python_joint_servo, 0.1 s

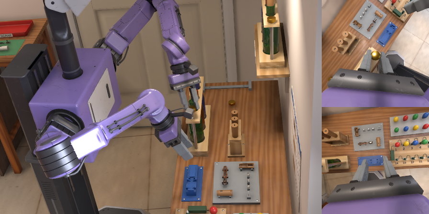R joints 142 52 56 131 74 77 41, 445 -146 196, 42 9 -91, 21 -98 0, 44. L joints -47 134 -114 126 94 65 -2, 421 54 209, 24 -37 -90, -85 -53 0, 25. Torso joints 637. Base. Camera 794 -1325 1288, -26 76 -60, 96 23 -13
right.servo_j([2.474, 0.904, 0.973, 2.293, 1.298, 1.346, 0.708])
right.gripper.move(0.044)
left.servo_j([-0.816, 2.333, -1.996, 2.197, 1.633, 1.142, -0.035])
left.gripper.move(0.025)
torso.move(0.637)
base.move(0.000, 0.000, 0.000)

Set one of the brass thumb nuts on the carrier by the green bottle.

left.servo_j([-0.820, 2.334, -1.996, 2.199, 1.632, 1.136, -0.030])
left.gripper.move(0.015)
